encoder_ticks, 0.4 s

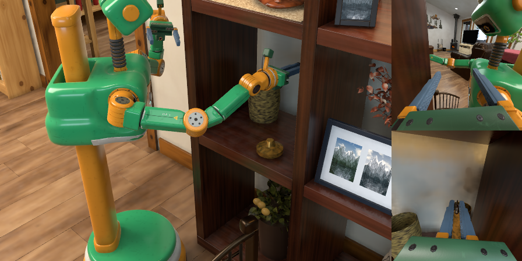R joints 76 9 -46 57 -114 29 -11, 629 39 891, 76 64 -7, 65 -76 0, 12. L joints 18 54 60 126 -28 89 4, 187 156 953, 17 -98 -7, -97 -18 18, 80. Torso joints 516. Camera 328 -1402 1549, -3 85 -52, 100 0 -5
2917,2149,1521,2692,747,2373,1917,12,2247,2663,2726,3478,1732,3065,2097,80,516

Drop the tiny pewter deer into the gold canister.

2936,2020,1535,2521,532,2253,2046,8,2247,2663,2726,3479,1732,3065,2098,80,516
